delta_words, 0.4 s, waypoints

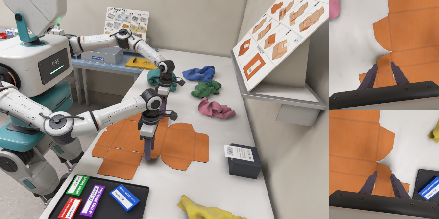R -14 642 691, 1 100 5, -18 5 -98, 51. L 37 642 989, -1 100 -5, -17 -5 -98, 51. Base. Camera 695, 4 53 85, 100 -8 0

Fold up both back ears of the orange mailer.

R right 11 up 27 away 64 tipaway 8 tipright 2 close 1 L left 11 up 27 near 65 tipnear 8 tipleft 1 close 1 B500500500
